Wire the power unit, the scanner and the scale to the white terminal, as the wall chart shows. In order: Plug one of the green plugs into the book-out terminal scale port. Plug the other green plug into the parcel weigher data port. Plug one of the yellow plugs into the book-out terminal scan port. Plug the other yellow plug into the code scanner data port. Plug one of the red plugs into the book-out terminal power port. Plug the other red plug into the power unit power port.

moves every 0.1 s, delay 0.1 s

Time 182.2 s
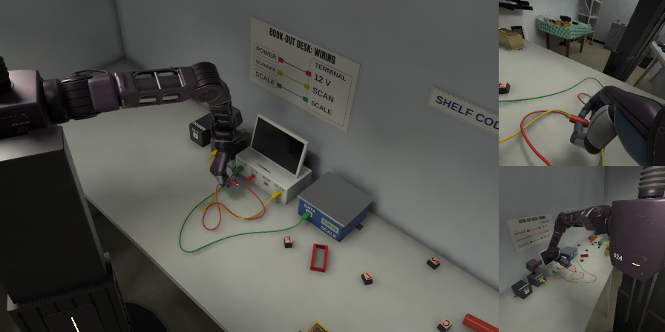C542 R487761516541589480440510421003t515526591i515545593m506537555r492536549l482534544e470664513

hold
hold
hold
R498499500
hold
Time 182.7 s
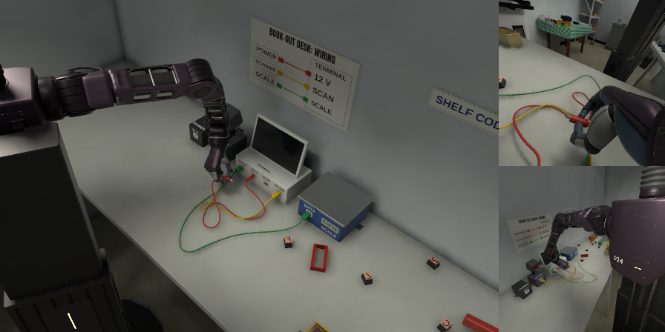C542 R485761518541589481441511420003t515526591i515545593m506537555r492536549l482534544e467664516

hold
hold
hold
R494499507500496500500
R488499516500492500500
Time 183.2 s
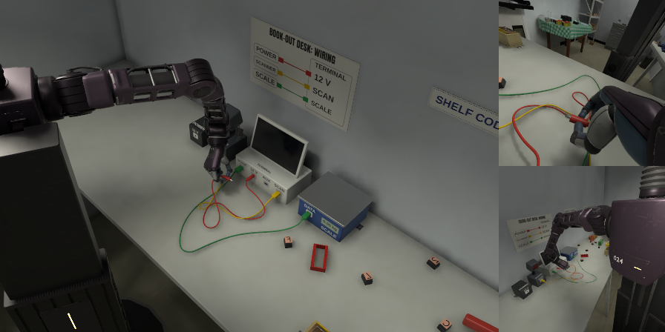C542 R484761519541589481441511420003t515526591i515545593m506537555r492536549l482534544e467664516

R481499525499487501500
R476500531498483501500
R472500538498477501500
R470500541498474500500
R469499543498471500500
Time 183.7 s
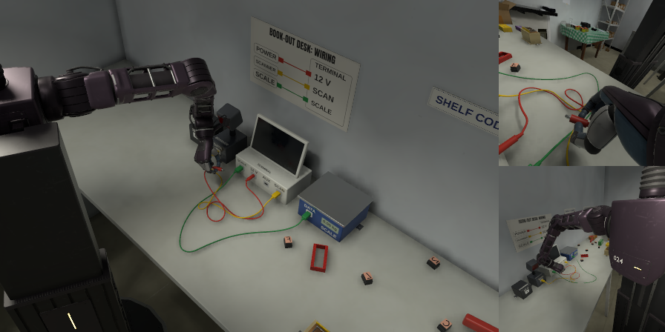C542 R475761532543590490463508408003t515526591i515545593m506537555r492536549l482534544e463667523

R469500542498470500500
R470500541498471500500
R470500541498471500500e474505529
R470502542498471500500e470504530
R470505542498471500500e468506528
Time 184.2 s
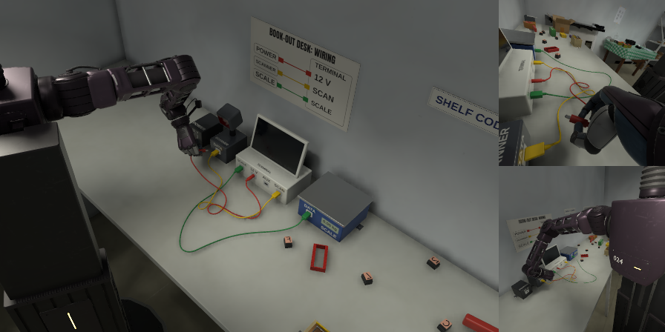C542 R461761554543590509513504401003t515526591i515545593m506537555r492536549l482534544e452671536

R471511540498472499500e467512524
R474517537499474499500t501506498i502492495m500500499r500500499l500501499e466516521
R480521528499479499500t501506497i502491494
R485521519499485500500t501507497i502490494
R490518511500491500500t501508496i501490493m500500499r500500499
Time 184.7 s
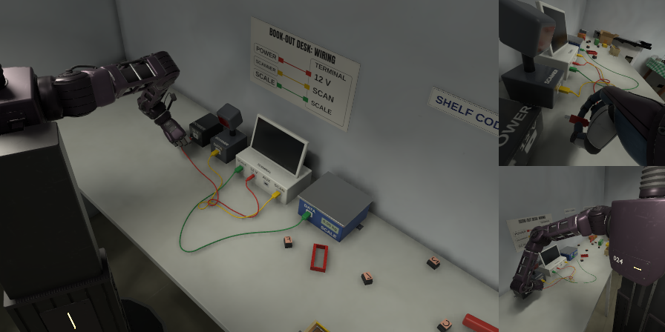C542 R447768575536590525556500417003t515525591i517544593m506537554r492536548l481535544e436677548

R494513507501496500500t501509496i502489493
R496508504t501508496i502491494
R498505502t500505498i501493496l500500499
R499502500500500500500t500504498i501494496l501500500
R499500499m500500501
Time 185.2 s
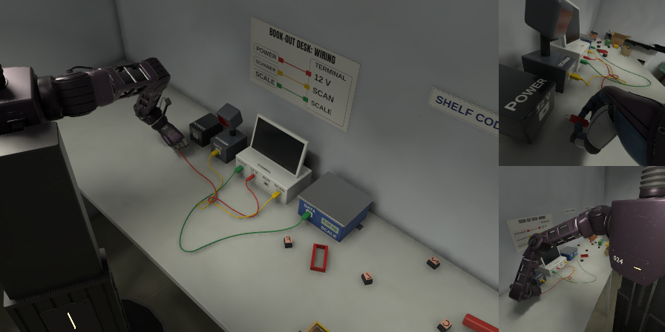C542 R444774579534590527563500422003t515526591i516544592m506537553r492536547l481535543e429683550

R499499499r500500501
Rl500500501
hold
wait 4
R504499504500499500500
R508498509501498499500
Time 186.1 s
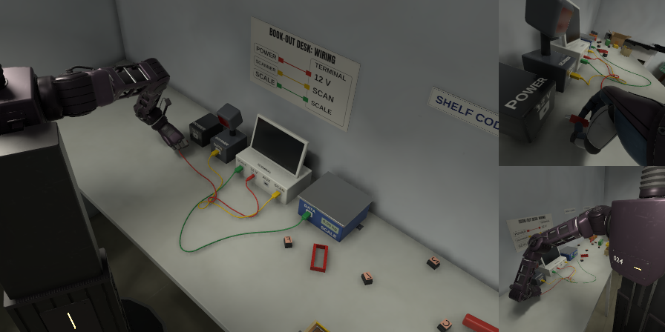C542 R444775580534590527563500422003t515526591i516545593m506537554r492536548l482535544e429683550

R509498511501498499500
R507499509501498500500
R505499506500498500500
R503499503
hold
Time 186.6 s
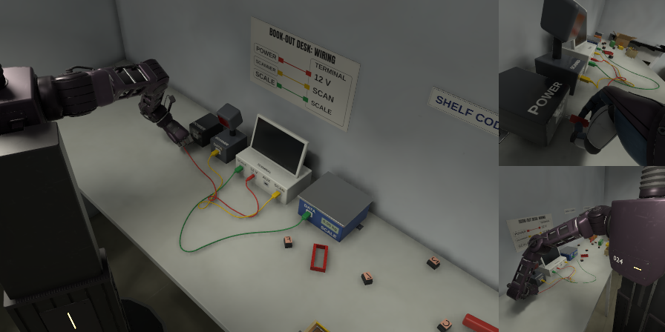C542 R448774584533590529566500424003t515526591i516545593m506537554r492536548l482535544e428684550

hold
R499499500
hold
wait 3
R501499500501500500500
R502500501
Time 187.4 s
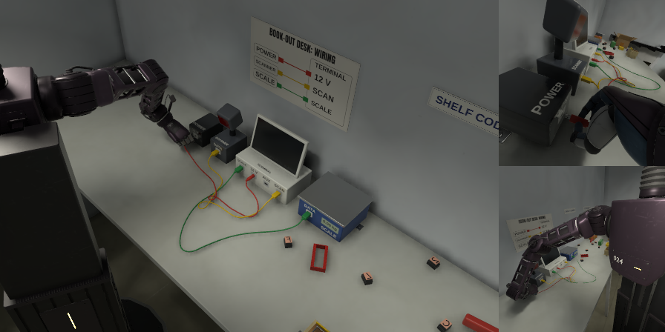C542 R449774585533590529566500425003t515526591i516545593m506537554r492536548l482535544e428684550

R502500501
R501500501
R501499501
R501499501
hold
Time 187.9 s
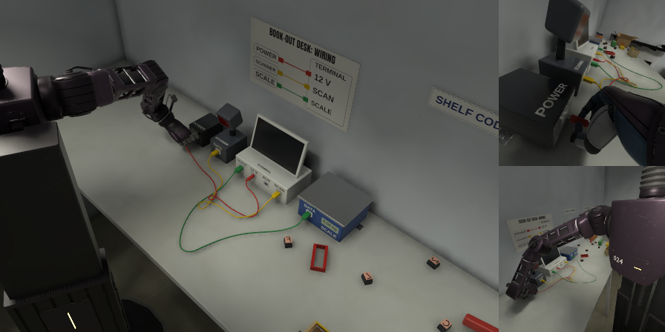C542 R450775586533590530566501425003t515526591i516545593m506537554r492536548l482535544e428685550

R501499501
hold
R501499501t501505498m500500501
Ri502492496
Rt501506497i502491495m500500499r500500499l500500499
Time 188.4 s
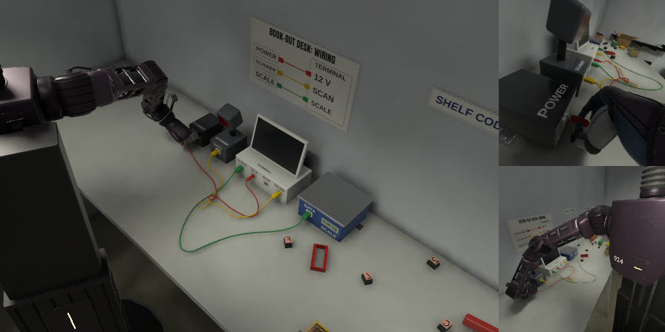C542 R450774586533590530566501425003t514526591i516545592m506537554r492536548l482535544e427685550

Rt501507497
Rt501508497i500490494
Rt501509496i502489493
hold
Rt502512494i503487491
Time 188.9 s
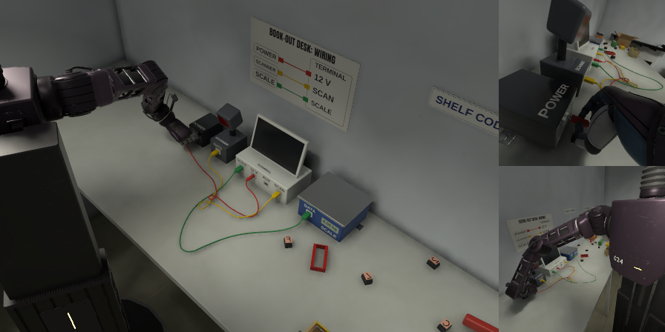C542 R450774587533590530566501425002t514526591i516544592m506537553r492536548l481535543e427685550

Rt503520489i505481485m500500501l501500501
Rt504526482i506476477
R501499500m500501500
R502499501t504526482l500500499
R503500502
R503500503i507475476
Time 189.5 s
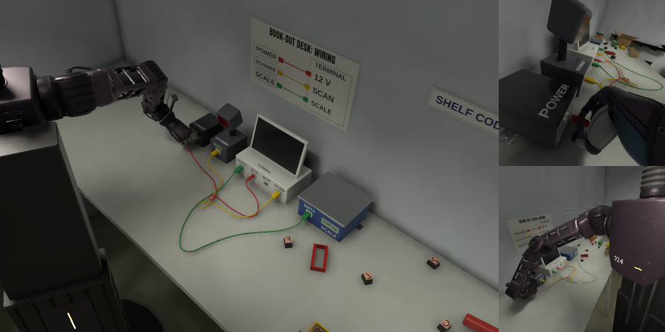C542 R450775587533590530566501425002t514527591i516545593m506538553r492536548l482535543e427685550

R503500504
R503500504
R503500505
R504500505
R504500506
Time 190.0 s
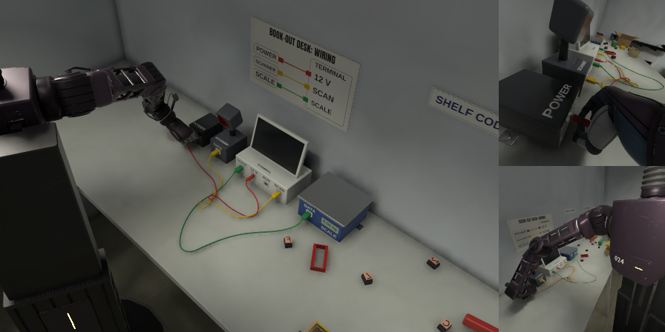C542 R451775588533590530566501424001t513528590i515545593m506538553r492536547l482535543e426686550

R504500506
hold
hold
hold
hold
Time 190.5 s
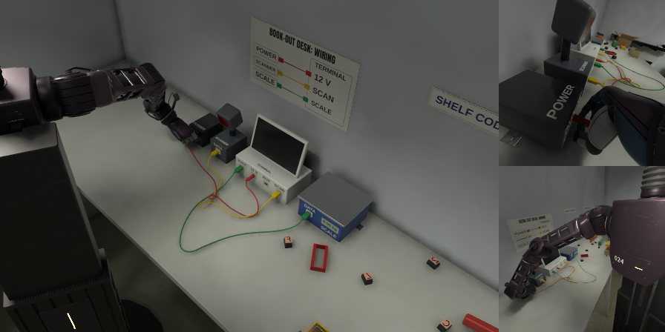C542 R452775588533590530566501425001t512528590i515546593m506538553r492536547l482535543e425687550

hold
R501500502
R500500500
R499499499
R499499498
R499499498
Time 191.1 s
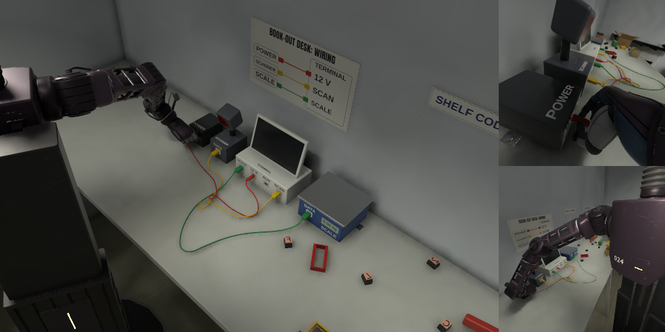C542 R451775588533589530566501425001t513528590i515546593m506538553r492536547l482535543e426686550

hold
R499499498t505521486i506477479m500500499r500501499
Rt504516491i505480484m500500498r500501498l500501499
Rt503512494i504484489
Rt503512494
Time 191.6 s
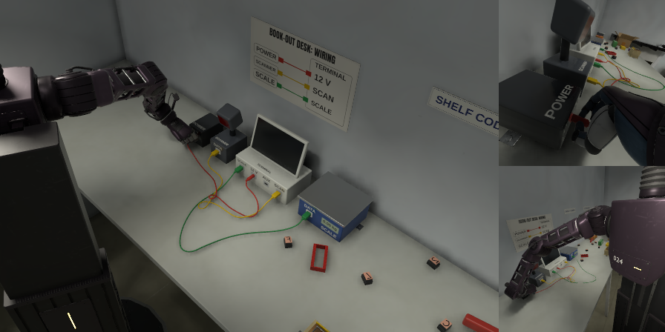C542 R451775588533590530566501425002t514528591i516545593m506538552r492536547l482535542e426686550

hold
hold
hold
Rt501507497i502492495m500500501
R500499499t500501500i500499500m500500501
Rt500498500i500502500m500500499
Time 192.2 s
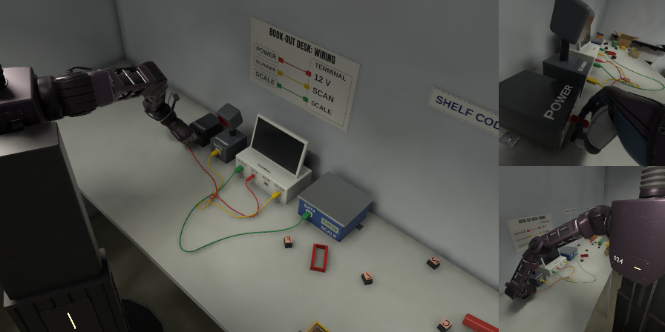C542 R451775588533590530566501425003t515526591i516544593m506538552r492537546l481536542e427686550

Rt500496500i500504500m500500499
R500498499t500491499i499514499m500499502r500499502l500499502
R499496498t498480501i497526497m500499505r500499503
R498492497t498480508i497527505m500497507r500498506l500498503
R496488495t498487506i498518506m500498506r500499504l501498505
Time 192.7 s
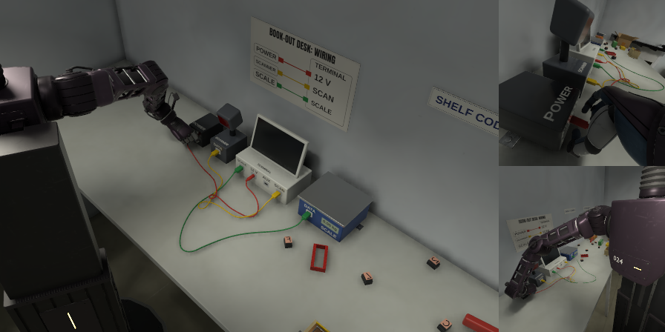C542 R451774588533589530566501425027t514511592i514564592m506537554r492536548l481535543e427685550

R493482493i500507506m499500505l501499503
R490478490501500501500i500501502m499501504r500498503
R484476484501500502500i500499500l500500501
R478475477501501503500r500499503
R473481471501501503500m500500501l500500501e514480497
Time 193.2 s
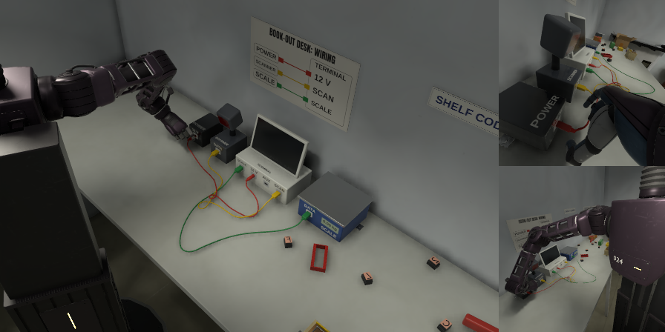C542 R446764583532590531566503425041t512503597i512576598m505536561r492533553l482533547e435676549

R471487469501500503500l500500501e505484501
R474493473501500502500r500501501l500500501e501488502
R479496478l500499502e499493502
R485498485l500500501e499497501
R490498490500500501500l501500501e499497501
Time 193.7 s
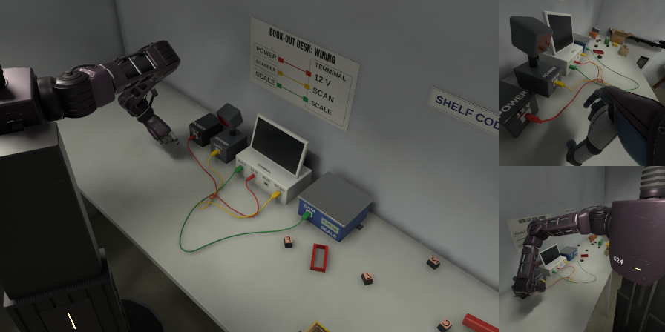C542 R434759570528590533566507425041t512503597i512575598m505536562r492534555l482533549e438668549

R495499494
hold
hold
hold
hold
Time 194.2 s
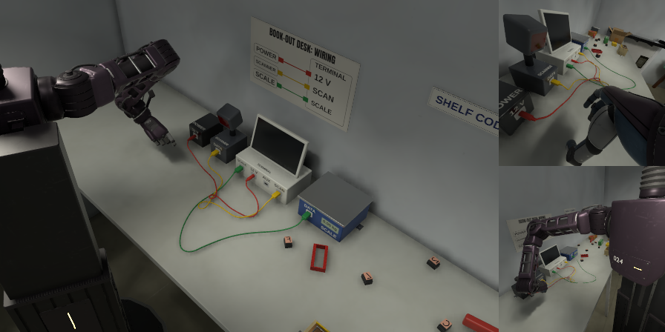C542 R432759568528590533565508425041t512503597i512575598m505536562r492534555l483533550e438668549

hold
hold
hold
hold
hold
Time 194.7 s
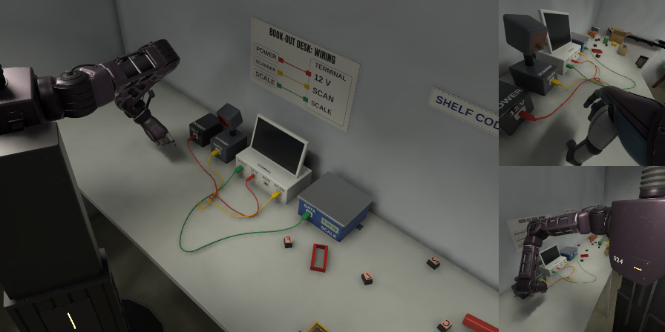C542 R432759568527590533565508425041t512503597i512575598m505536562r492534555l483533550e438668549

done
